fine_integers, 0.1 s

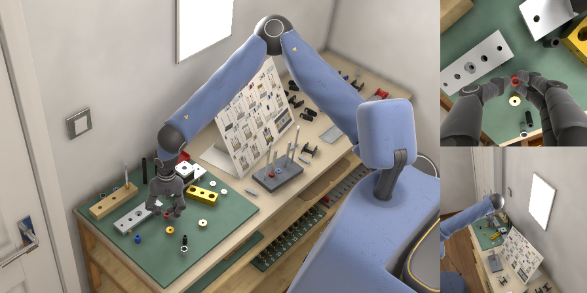R 680 114 898, 1 1 -100, -57 -82 -2, 9, tips 0 -16 176, 15 16 178, -15 15 177. Base. Camera -219 916 2334, 47 -56 -68, -73 -69 6
67955,11384,89849,-29865,9311,-179,916,0,-1615,17589,1517,1576,17766,-1517,1524,17730,0,0,0

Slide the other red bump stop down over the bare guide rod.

66950,8218,93236,-29653,9959,-164,0,0,-1062,17384,1517,1214,17651,-1517,1248,17638,-2,-1,3
